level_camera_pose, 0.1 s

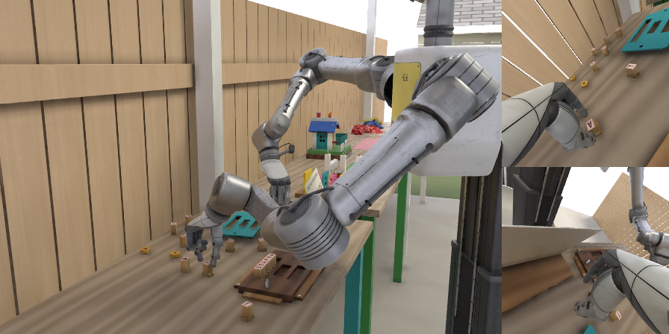R 89 430 1425, 0 100 0, 24 0 -97, 25, tips 14 22 133, 17 79 135, 7 47 80, -11 44 71. L -121 494 1175, 1 100 0, 75 0 -66, 20, tips 14 -26 134, 16 -76 135, 7 -47 80, -11 -43 72. Base. Camera 543, 0 21 98, 100 1 0
R522608606500600500524500403025t500500500i500500500m500500500r500500500 L470624544501600500575500434020t500500500i500500500m500500500r500500500 B500500500

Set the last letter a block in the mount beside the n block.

L470626544500600500575500434018t499500500i500501500m499500501r500500498
